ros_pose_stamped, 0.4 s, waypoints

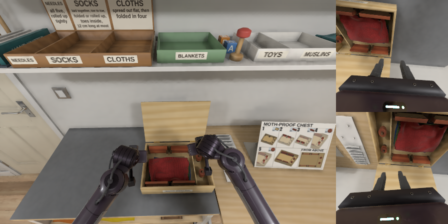R 523 -141 1075, 53 0 -85, -15 98 -10, 34. L 488 142 1058, 51 1 -86, -3 100 0, 47. Base. Head 0 42. Camera 138 0 1660, 74 0 -67, 0 -100 0
right_pose: {position: {x: 0.5233, y: -0.1408, z: 1.0755}, orientation: {x: -0.085, y: 0.957, z: -0.026, w: 0.277}}
right_gripper: {position: 0.0344}
left_pose: {position: {x: 0.4881, y: 0.1423, z: 1.0577}, orientation: {x: -0.015, y: 0.965, z: 0.003, w: 0.263}}
left_gripper: {position: 0.0467}
base: {forward: 0.0000, left: 0.0000, turn_left: 0.000}
head: {pan: -0.001, tilt: 0.734}

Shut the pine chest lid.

right_pose: {position: {x: 0.5536, y: -0.1402, z: 1.1028}, orientation: {x: -0.204, y: 0.933, z: -0.073, w: 0.286}}
right_gripper: {position: 0.0414}
left_pose: {position: {x: 0.4696, y: 0.1772, z: 1.0554}, orientation: {x: -0.026, y: 0.966, z: 0.006, w: 0.257}}
left_gripper: {position: 0.0627}
base: {forward: 0.0000, left: -0.0001, turn_left: 0.000}
